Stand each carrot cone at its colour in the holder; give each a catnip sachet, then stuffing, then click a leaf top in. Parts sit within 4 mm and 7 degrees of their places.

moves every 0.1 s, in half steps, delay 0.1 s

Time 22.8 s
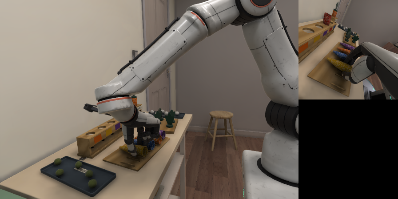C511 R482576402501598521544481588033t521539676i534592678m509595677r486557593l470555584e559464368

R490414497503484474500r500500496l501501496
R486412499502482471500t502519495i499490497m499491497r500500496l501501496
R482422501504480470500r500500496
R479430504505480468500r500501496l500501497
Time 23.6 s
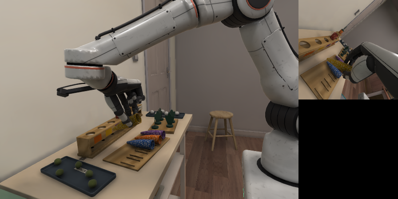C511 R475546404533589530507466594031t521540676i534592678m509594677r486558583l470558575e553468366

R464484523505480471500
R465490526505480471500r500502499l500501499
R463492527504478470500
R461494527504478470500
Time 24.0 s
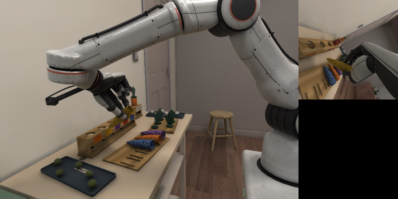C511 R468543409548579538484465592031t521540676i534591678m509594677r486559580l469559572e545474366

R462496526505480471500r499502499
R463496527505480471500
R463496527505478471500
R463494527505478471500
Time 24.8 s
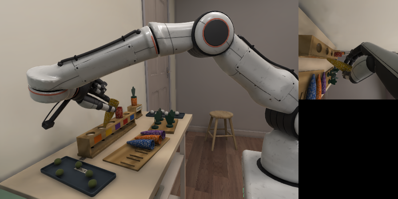C511 R452540421563549560444477579031t521540676i534592678m509594677r485561579l469560572e533487367

R466494527502480471500
R466494527502478471500
R467496525504478472500
R470498522504480475500
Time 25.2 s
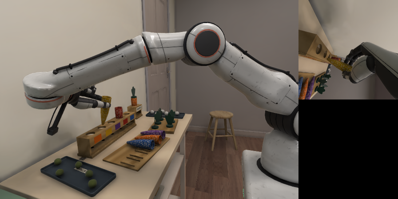C511 R444538427563533570429490569031t521540676i534592678m509594677r485561579l469560572e529492368

R474496520503482477500
R482496516501486483500
R491496511500490490500
R497498508
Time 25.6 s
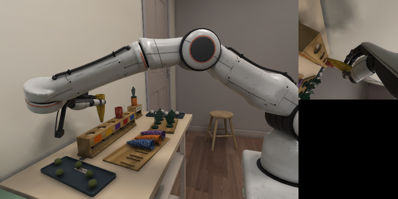C511 R438537431559522577421501561031t521540676i534592678m509594677r485561579l469560572e528493369

R500498503
hold
hold
hold
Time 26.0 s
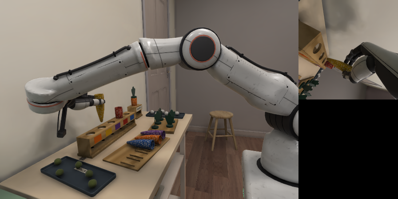C511 R438537432558521578420501560031t521540676i534592678m509594677r485561579l469560572e528493369

R502518501500500500500
R502542501
R502568501
R502578501
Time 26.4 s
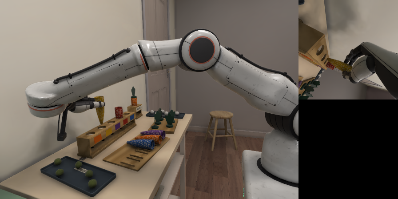C511 R437543432558521578420501560031t521540676i534591678m509594677r485561579l469560572e526496369

R502572501
R502558501
R503538500
R503526500498500499500
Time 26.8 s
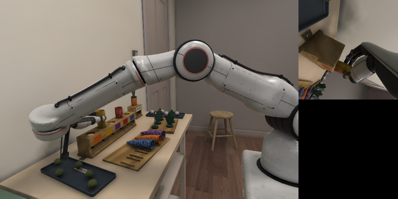C511 R437558432559521578420501560031t521540676i534591678m509594677r485561579l469560572e523501369

R502512501
hold
hold
hold
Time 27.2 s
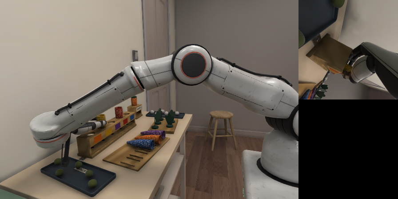C511 R437561432559521578420502560031t521540676i534591678m509594677r485561579l469560572e523502369

Rt501510498i499495499m500496499
R503498500t499500500i500499500m500499500
Rt500499500i500501500m500501500
Rt500499500i500502500m500502500
R503496502t500499500i500503500m500502500
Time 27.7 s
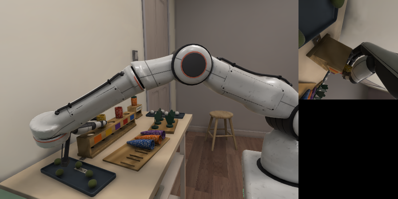C511 R437561432559521578420502560035t521538677i534593678m509595678r485561579l469560572e523502369

R503488502500500503500t500498500i500503500m500503500
R503462502500506510500t500491500i500509500m500508500r500497504l501497503
R504432501498512516500i500509500m500507500r501496505l500498504
R508416499496516525500r500498509l501497508
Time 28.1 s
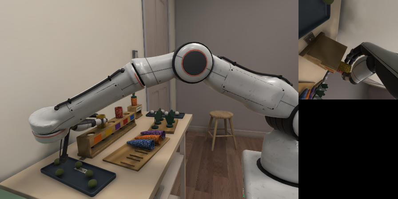C511 R438554432561525576422497563050t521531677i534602678m509603678r486558583l469557575e524500369

R514418498496520530500t501498500r500499505l501499505
R522442497497522533500
R529464495497522533500r500500503l500500502
R537488491496522530500r500500503l500500502
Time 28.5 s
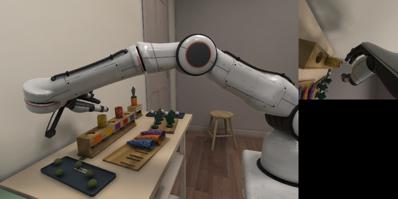C511 R442542430563543565436482574053t521529677i534604678m509604678r486557589l469556580e527495370

R541504489496522530500r500500503l500500502
R543516491496522530500r500500503l501500502
R544518489498522532500r500500503l501500502
R546520490496522530500
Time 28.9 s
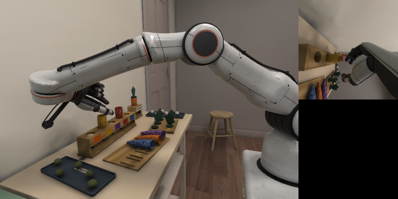C511 R450545427560559554454471584053t521529677i534604678m509604678r486557593l470556583e531488370

R546518490496522530500l501499501
R547520489495522532500
R547520489495522532500
R546518490496522530500
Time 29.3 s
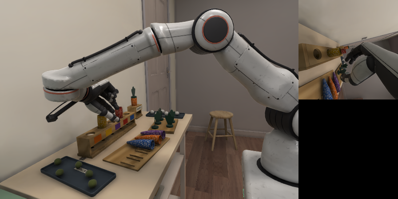C511 R459551424551574543476465590053t521529677i534604678m509604678r486557594l470555584e538481371

R547520489495522532500
R550520488495522532500
R549518490495520532500
R549520490495522532500
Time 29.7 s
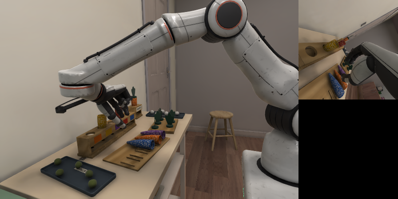C511 R469556421537587533500464593053t521529677i534604678m509604678r486557594l470555584e547473371

R547520489495522532500
R547520489495522529500
R548520487495522529500
R548520487495520532500
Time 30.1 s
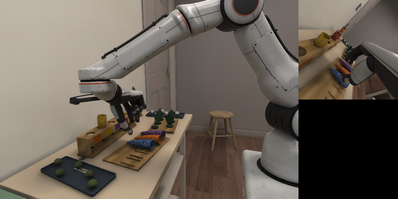C511 R478561418520595526523470593053t521529677i534604678m509604678r486557594l470555584e556466372

R550520488495520532500
R547518489496520528500
R539516490496518525500
R529512492496512518500
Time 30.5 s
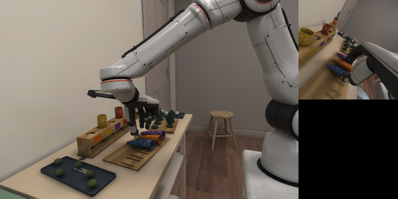C511 R486566415502598521542480589053t521529677i534604678m509604678r486557594l470555584e567461372

R521508496499508512500
R511504499498506506500
hold
hold
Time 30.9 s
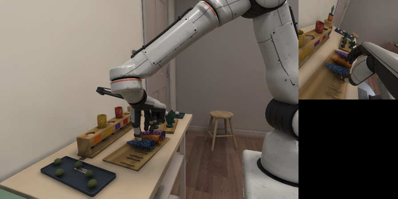C511 R488567414497598520547484587053t521529677i534604678m509604678r486557594l470555584e569459372

hold
R501506498507496495500t500505500i499495500m500495500
R502516497513492493500t500507499i499497499m500497499r500500499
R502530497517492491500t500501500i500499500m500499500r500499500
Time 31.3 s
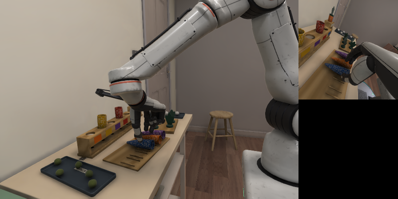C511 R489569414499597525544478587046t522533676i533600678m509600678r486557594l470555584e567460371

R503538500516494492500t500503500i500498500m500498500r500500499
R504542501509496495500t501511498i500494500m500494499r500501497l500501497
R506536505t500499500i500501500m501500500r500501500l500500501
R505520504t499497501i500501501m500501501r500500501l500500501
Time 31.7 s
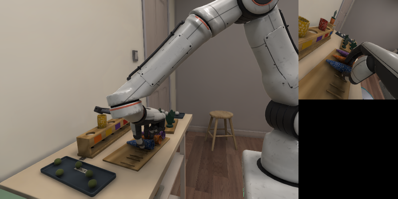C511 R489578415503595532540469586037t522539675i534597678m509597677r486558592l470556583e560464370

Rt499494501i500502500m500502501
Ri500499500
Rm500502501
Rt500496501
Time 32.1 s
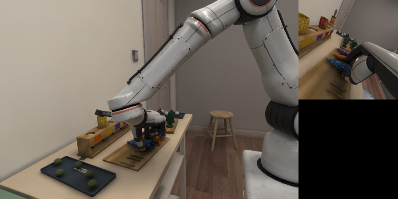C511 R489578415503595532540470586041t522536676i534599678m509598677r486557594l470555584e560464370

Rm500503501
Rt499496501
Rt499495501
Rm500504501
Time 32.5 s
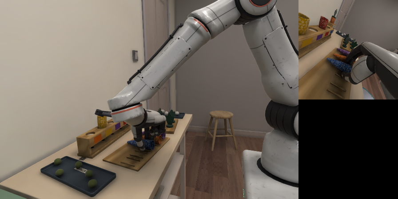C511 R489578415503595532540470586041t522536677i534599678m509598678r486557594l470555584e560464370

hold
Rt499494501
Rm500504501
Rm500505501
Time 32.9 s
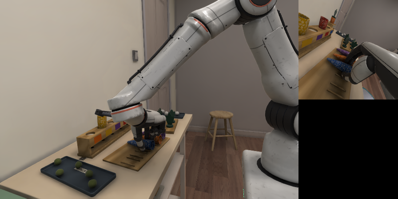C511 R489578415503595532540470586042t521535677i534599678m509598678r486557594l470555584e560464370

Rt499493500
hold
hold
hold
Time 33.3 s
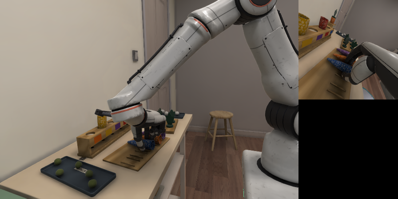C511 R489578415503595532540470586043t521535676i534599678m509599677r486557594l470555584e560464370

Rt500501501i500495500m500497501
Rt500503501m500496501
Ri500495500m500496500
Rt500505500i500495500m500494500
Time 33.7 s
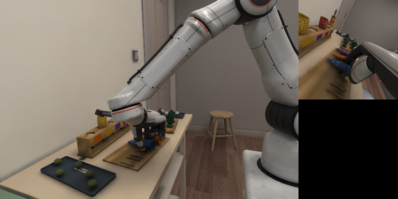C511 R489578415503595532540470586036t521537677i534594678m509595678r486557594l470555584e560464370

Rt500505500i500495500m500494500
R502494501t500504499i500499499m500499499
R502480501501500498500t501511497i499496498m500496497r500500497l500501498
R502458501502498497500t501519495i499493498m499493497r500500496l501501496
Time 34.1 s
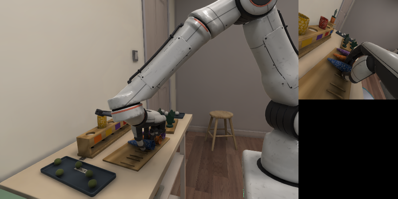C511 R489577415503595532540469586033t521539677i534593678m509594678r486557593l470556584e561463370

R501430506502494491500t502521495i499491498m499491497r500500496
R500414513503490487500i499490498m499490497r500500496l501501496
R498422522503486480500r500500496l501501497
R499446530505482474500i498489497r500501496l501501497
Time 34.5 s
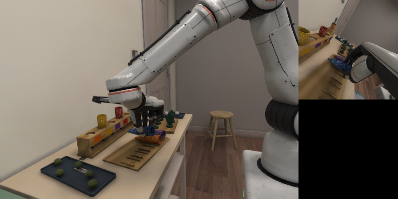C511 R489561417510593534530465589031t522540677i534592678m508594678r486557587l470557579e567460371

R496464538508480471500r500501496l500501497
R496470540508480471500
R495474539508480471500t501520494i499490497r499501496l500501497
R492474539508480471500
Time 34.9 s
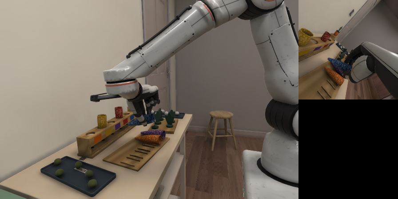C511 R489553426524588541507456590031t521540677i533592678m508593678r486558583l470558575e567461372

R489476543508478471500r499501497l500501497
R488478541508478471500
R486480540508478471500r500502498
R485480542507480472500
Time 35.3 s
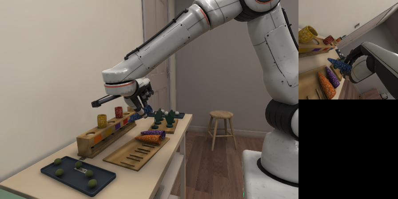C511 R486548435537579550482453587031t521540677i534592678m508593678r486559580l469559572e565461373

R484482543507478472500
R482482545508478473500
R482484545510478472500
R480486545508478471500
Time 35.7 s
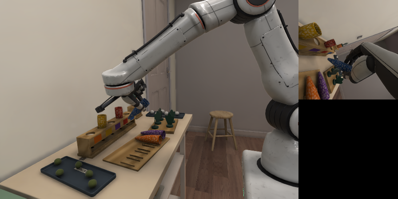C511 R483544445544567560459456580031t521540677i534592678m508593678r486560579l469559572e563462375

R477486545507478472500
R476488547507478472500
R474488546507478472500
R474490546507478472500
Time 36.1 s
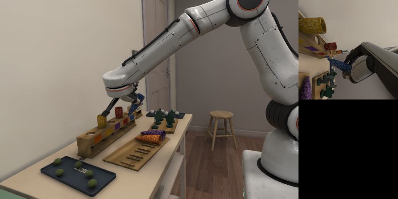C511 R477541456548553570438464570031t521540677i534592678m508593678r486560579l469559572e560464378

R473492547507478472500
R472492549507478472500
R469492549507478472500
R468494551505476474500
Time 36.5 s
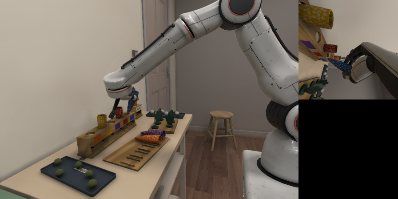C511 R470538467547539579421477558031t521540677i534592678m508593678r486560579l469559572e558466381

R468496551505476474500
R468496551507478472500
R470496548505480474500
R472498542505482478500
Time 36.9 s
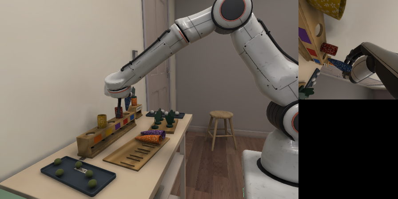C511 R462537478541526587411494544031t521540677i534592678m508593678r486560579l469559572e555468386

R480496532504486485500
R487498520502488491500
R494500511
hold
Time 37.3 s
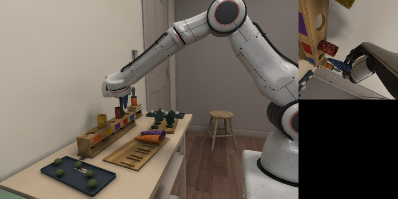C511 R459537484536521591407501537031t521540677i534592678m508593678r486560579l469559572e554469388

hold
hold
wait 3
R502498497
hold
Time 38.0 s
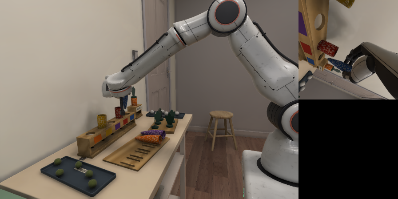C511 R458537484536521591407500537031t521540677i534592678m508593678r486560579l469559572e554469388

hold
hold
R502520501500500497500
R503544502499500494500
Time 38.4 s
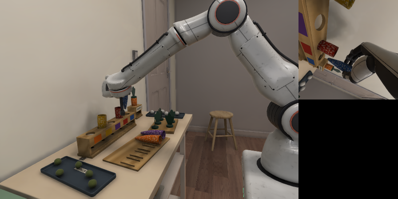C511 R458538483536521591407501537031t521540677i534592678m508593678r486560579l469559572e554469388

R503570502
R503580500
R503576500
R503558500500500500500
